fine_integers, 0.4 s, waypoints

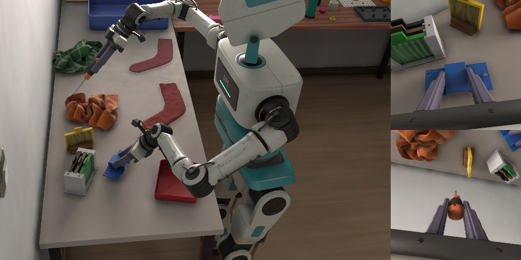R 540 -355 325, 64 10 -76, -1 99 12, 31. L 497 -120 46, 54 -38 -75, -58 -82 0, 48. Base. Camera 732 1296 1403, -27 -72 -64, -95 30 7
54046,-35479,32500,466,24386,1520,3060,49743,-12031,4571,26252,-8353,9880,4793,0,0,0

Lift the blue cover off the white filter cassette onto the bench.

54025,-35469,32565,465,24358,1528,0,49722,-12036,2880,26239,-8346,9893,4118,-23,3,-4
